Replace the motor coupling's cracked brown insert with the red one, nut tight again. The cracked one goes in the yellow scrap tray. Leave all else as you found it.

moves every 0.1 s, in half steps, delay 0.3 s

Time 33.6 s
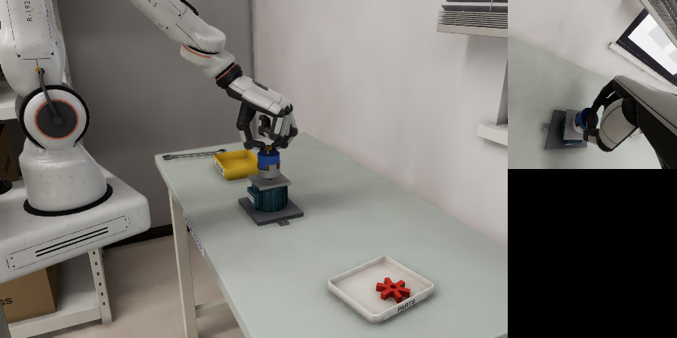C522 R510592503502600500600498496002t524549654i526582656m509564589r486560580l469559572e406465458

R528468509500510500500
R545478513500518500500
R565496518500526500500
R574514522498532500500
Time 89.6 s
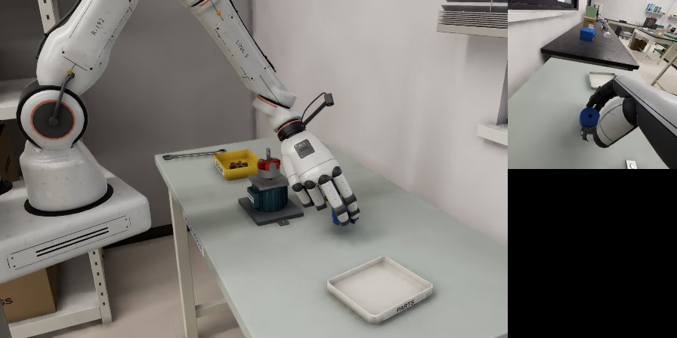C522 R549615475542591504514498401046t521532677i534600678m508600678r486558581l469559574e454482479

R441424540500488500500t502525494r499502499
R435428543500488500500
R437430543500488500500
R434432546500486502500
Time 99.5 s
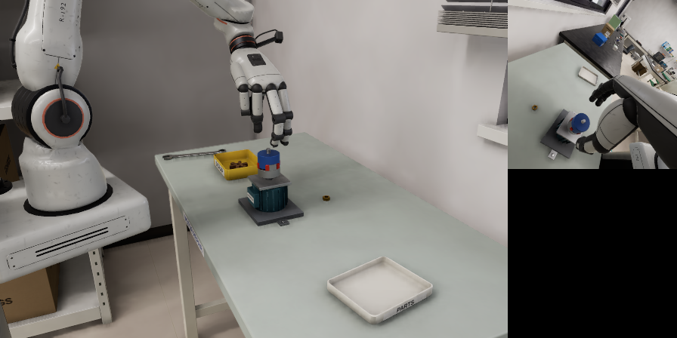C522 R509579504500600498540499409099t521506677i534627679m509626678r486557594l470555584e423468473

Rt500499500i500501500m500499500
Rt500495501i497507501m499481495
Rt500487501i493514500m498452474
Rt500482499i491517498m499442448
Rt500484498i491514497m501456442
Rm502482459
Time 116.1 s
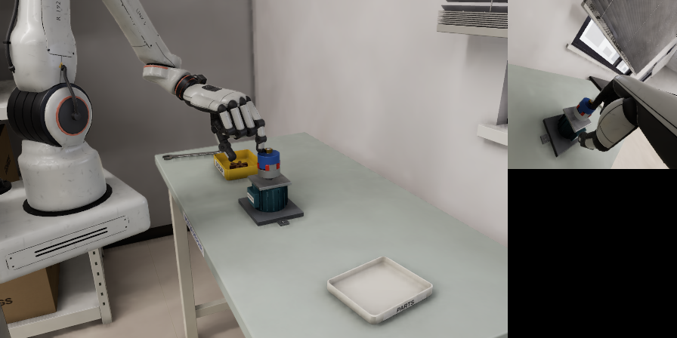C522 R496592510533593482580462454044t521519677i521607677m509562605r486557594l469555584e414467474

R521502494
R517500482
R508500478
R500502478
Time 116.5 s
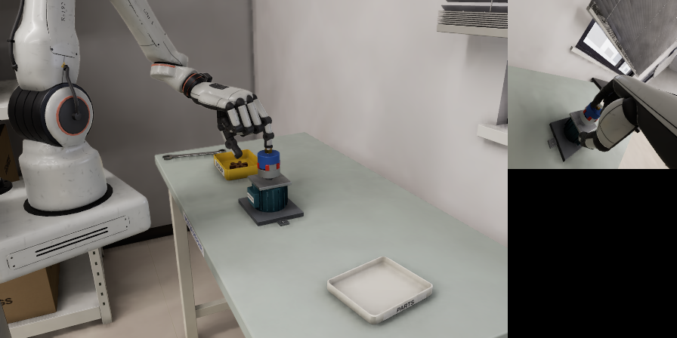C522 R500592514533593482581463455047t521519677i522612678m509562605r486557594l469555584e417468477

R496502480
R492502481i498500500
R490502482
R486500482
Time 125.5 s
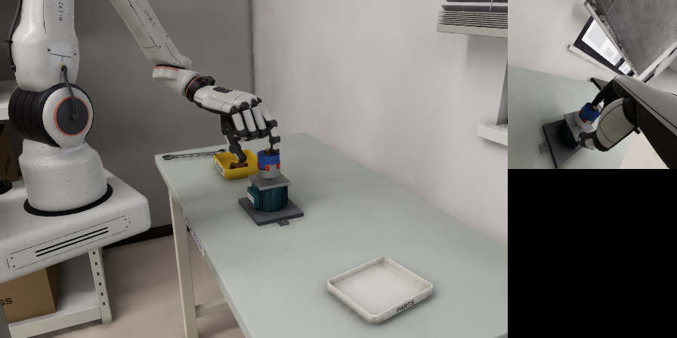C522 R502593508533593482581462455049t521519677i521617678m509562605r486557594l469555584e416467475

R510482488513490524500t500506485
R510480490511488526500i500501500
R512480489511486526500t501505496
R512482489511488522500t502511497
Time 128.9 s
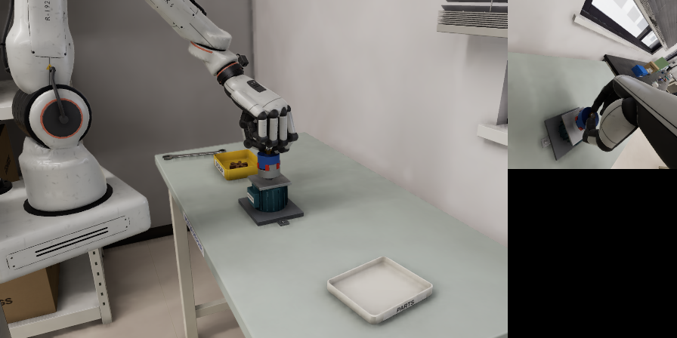C522 R509593503501600499585498448005t524547655i526584657m509562606r486557594l470555585e415466465

Rt501509495i502489494m500500496r500500497l500501497
Rt501508496i502489495r500500496l501500496
Rt501508497i502489495m500500495r500500496l501501496
Rt501509496i502489494m500500495r500500496l501501496
Rt501510496i502488494
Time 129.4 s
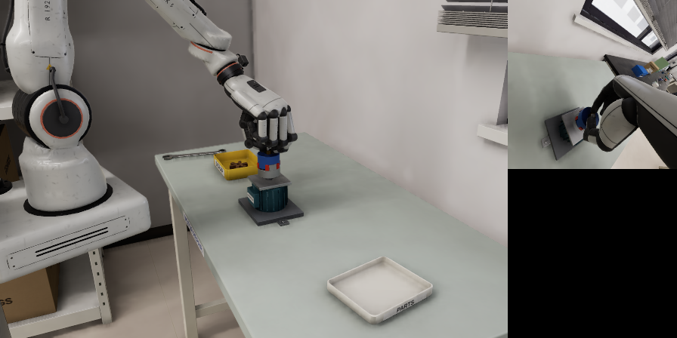C522 R509593503501600499585498448001t524549654i526582657m509562604r486557593l470556584e415466465

Rm500500496r500501497l500501497
R500504498500504500500t502511495i503487493r499501498
R500508498500508500500
R498510500500508500500t502513495i503486493m500500499r499502498l500500499
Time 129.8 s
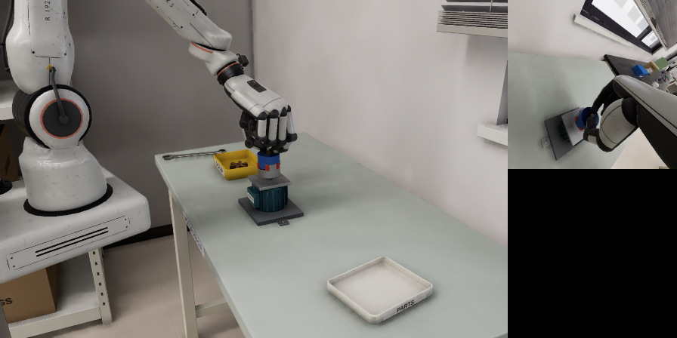C522 R509593503501600499585499448001t524549654i526582657m509562598r486557587l470557579e415466465

R498508500500510500500
R500508500500512500500t502514494i502485492m500501499r500501498
R498508500498514500500
R498508500498514500500
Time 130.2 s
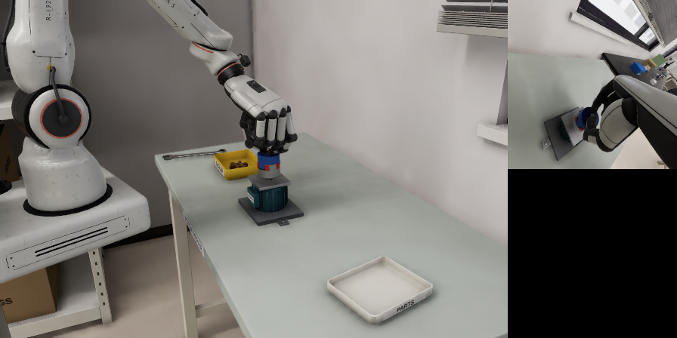C522 R509594503502600500582498443001t524549654i527581657m509562596r486559585l469558577e416466467

R498508500500516500500t503515493i502483491m500500498r500501499l501501499
R498508498500518502500
R498508498498518502500t503516493i502482490r500501498l501501499
R498508498498520502500
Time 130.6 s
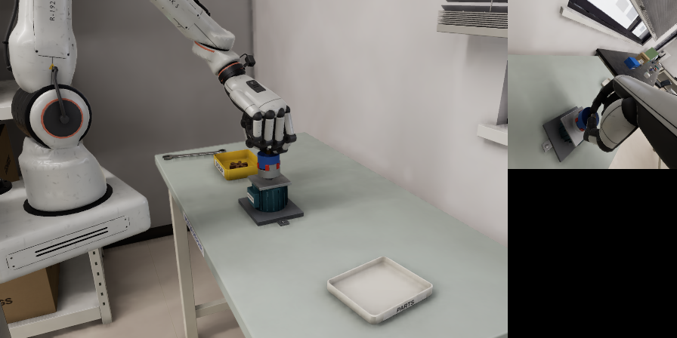C522 R509594503502600499577498436002t523549654i527581657m509563595r486559584l469557577e418466468

R496508499500522500500t505518492m500500499l500500499
R496508499500522500500i504481489
R496508499498522502500
R496508499498522502500t505519491i504480488m500501499r500501499l501500499
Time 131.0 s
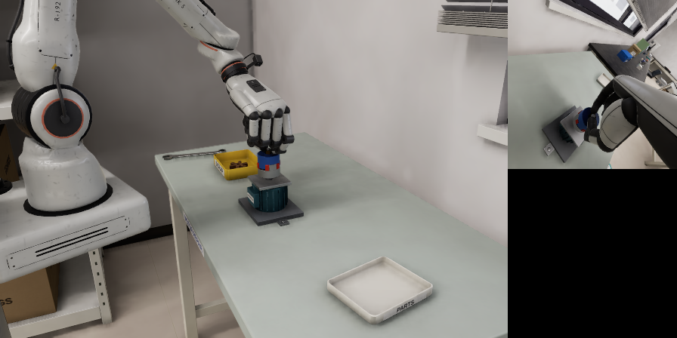C522 R510594503501600499566498425002t522549654i526581657m509563593r486560583l469559575e422467472

R496508499500524502500
R496508499500524500500t505520490i503479487m500501499r500501498
R498508500498524500500
R498508500498526502500t505522490i502478487m500500499l500501499
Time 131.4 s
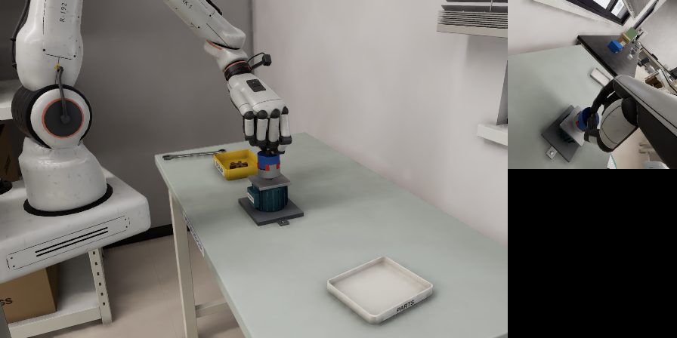C522 R509594503501600499554498416002t523549654i528581657m509563592r486560582l469559574e425469475

R496508499500526502500
R496508499500524502500
R494508499500524500500t508522489i504477486m500500499r499501499l500500499
R494508499500526500500
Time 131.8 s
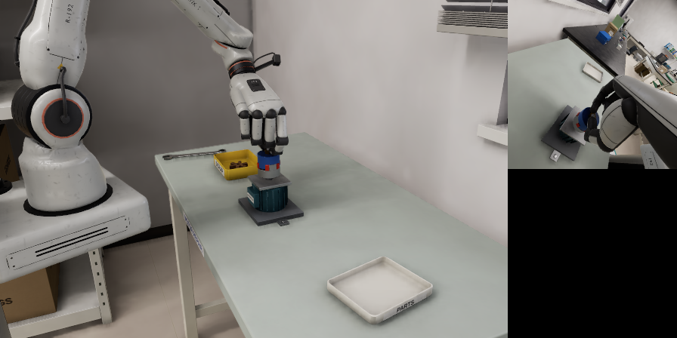C522 R509594503501600498540498409002t522549654i527582657m509564591r486561581l469559573e428470477

R492508500500526502500
R492508500498518502500
hold
R492508500500504502500
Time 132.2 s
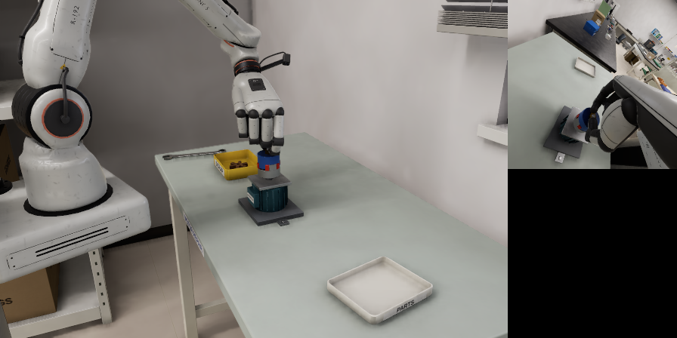C522 R510594503501600499522498403002t520549654i526582657m509564590r485561580l469559572e432472480

Rt511523489m500500499
Rt510520491i504480488
R490504502t504508497i501491496
R491498504t500499500i501500500m500500501
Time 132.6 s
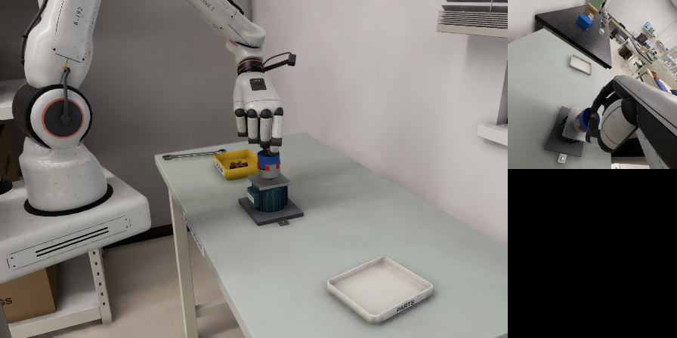C522 R510594503501600498518498402003t519549654i526582657m509564590r485561580l469559572e433472481

R491498504i501501500m500500501
Rt499497500i500502500
Rt499496500i500502499
Rt500495500i500504499m500500501r500500501l500500501
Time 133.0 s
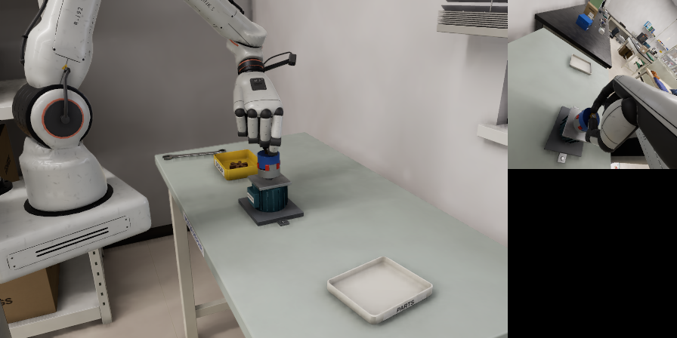C522 R509593503500600499518499402003t520549654i526583658m509564589r485561580l469559572e433472481

Rt502494501i499508499m500499507r500500504l500499502
Rt504496501i498508499m500499508r500497508l501497507
Ri499504499m500500508r501495507l501498505
Rt503500500i499500500m500500508r500497508l501498507
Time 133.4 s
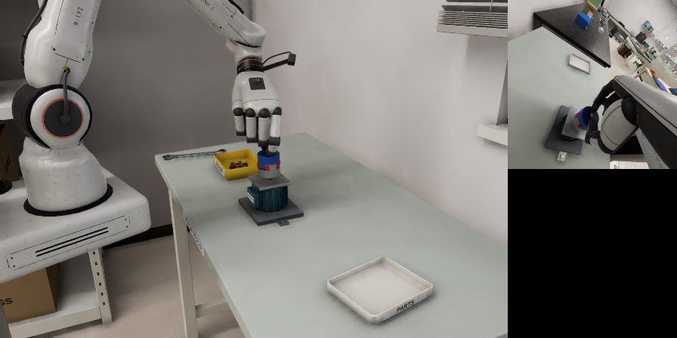C522 R509593504500600498517499401010t519545654i526587657m509564590r485561580l468559573e433473481

R500498498t502499500i500499500m500499507r500499506l501499506
R500486498t500494500i499504500m500499505
R500472498t500494500r500500503
R495454497500500498500m500500501l501500501
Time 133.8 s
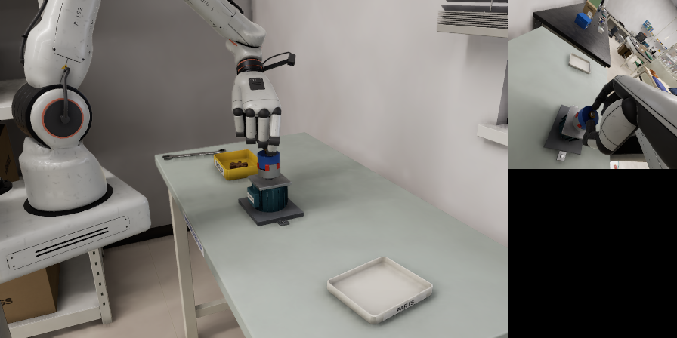C522 R508593504500600498517498401015t523542655i525593656m509563600r486557589l469557579e433473481

R491442496501498496500
R478440490504492487500
R462450483504488479500
R451456479505484473500
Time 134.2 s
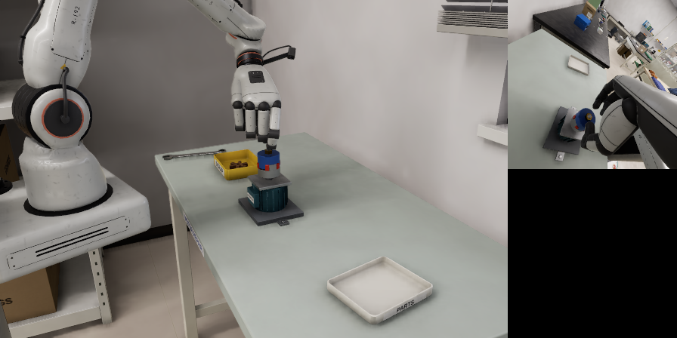C522 R508588503500600498517498401022t524536655i524597656m509562605r486557594l470556584e430471479

R446462476506482470500
R446468474508482470500
R448470476510482469500
R457476480509484476500
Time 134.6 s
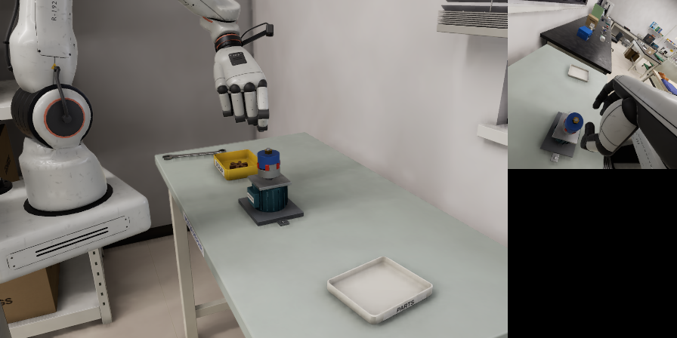C522 R502576501515599502525499403023t524536655i524597656m509562605r486557594l470556584e415466467

R466482482507488482500
R482490489504494491500
R493496497502498498500
hold
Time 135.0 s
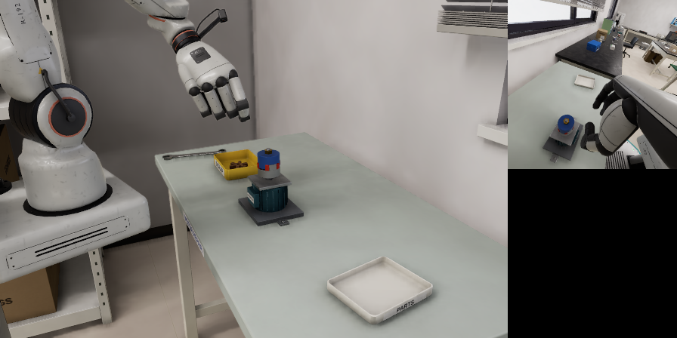C522 R491569496537592514539499408023t524536655i524597656m509562605r486557594l470556584e393467441

hold
hold
hold
hold
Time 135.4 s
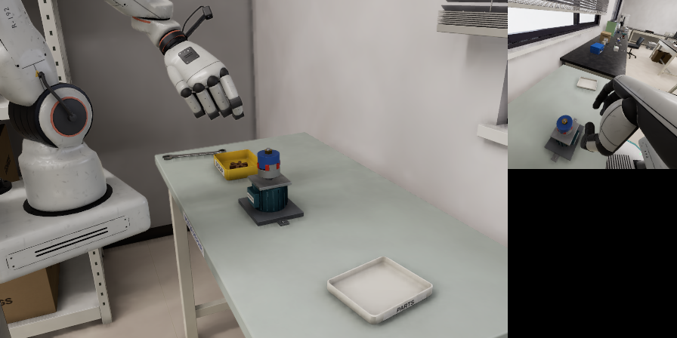C522 R490568495539591516541499409023t524536655i524597656m509562605r486557594l470556584e392468439

hold
hold
hold
hold
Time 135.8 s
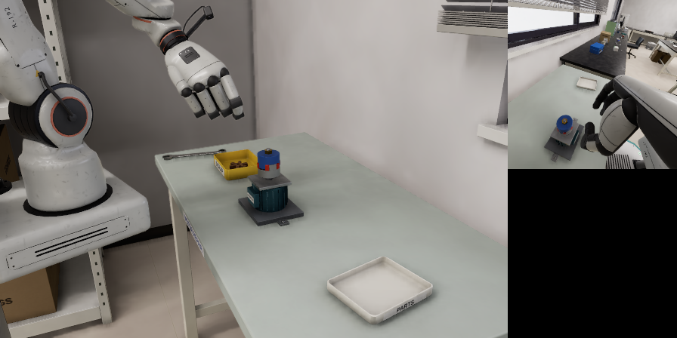C522 R490568495539591516540499409023t524536655i524597656m509562605r486557594l470556584e392468440

hold
hold
hold
hold
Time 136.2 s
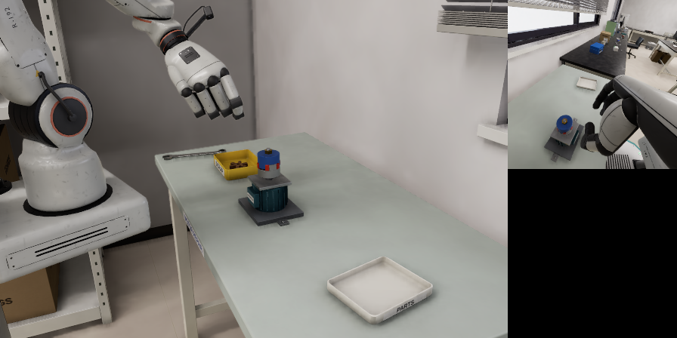C522 R490568495539591516540499409023t524536655i524597656m509562605r486557594l470556584e392468440

done
